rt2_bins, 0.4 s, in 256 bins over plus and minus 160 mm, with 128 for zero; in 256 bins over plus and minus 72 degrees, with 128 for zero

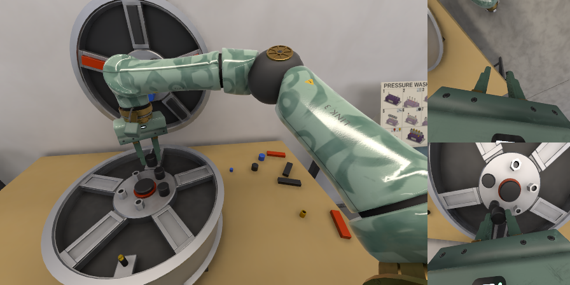R 578 -81 239, -1 -1 -100, 6 100 -1, 29. L 385 423 269, -1 0 -100, -28 96 0, 35. Base. Head -32 34. Camera 187 -46 527, 71 -44 -56, -52 -85 0

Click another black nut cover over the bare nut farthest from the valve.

0 146 162 114 128 128 128 255 128 128 128 128 128 128 174 128 128 128 128 128
